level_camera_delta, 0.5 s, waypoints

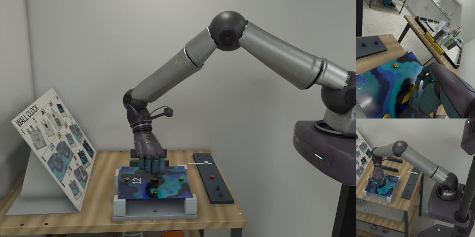R -54 442 873, 0 100 0, 48 0 -88, 4, tips 18 33 105, 18 60 107, 6 45 63, -10 43 56, -22 42 51. Base. Camera 1352, 1 28 96, 100 -4 0

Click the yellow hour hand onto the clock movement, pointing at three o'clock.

R501501501500500500496t501508497i501490496m500500501r500500500l501500500 B500500500
